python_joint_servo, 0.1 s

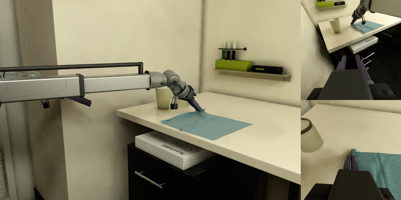R joints 16 231 231 18 -43 -24, 1061 -405 770, 76 0 -65, 0 -100 1, 2. L joints -28 29 29 0 -27 0, 642 -145 816, 78 -42 -46, -47 -88 0, 30. Torso joints 436. Camera 149 -1140 1068, 63 74 -22, 76 -65 0
right.servo_j([0.275, 0.231, 0.231, 0.307, -0.750, -0.416])
right.gripper.move(0.002)
left.servo_j([-0.488, 0.029, 0.029, 0.000, -0.477, -0.002])
left.gripper.move(0.030)
torso.move(0.436)

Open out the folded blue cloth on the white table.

right.servo_j([0.276, 0.231, 0.231, 0.308, -0.748, -0.418])
right.gripper.move(0.012)
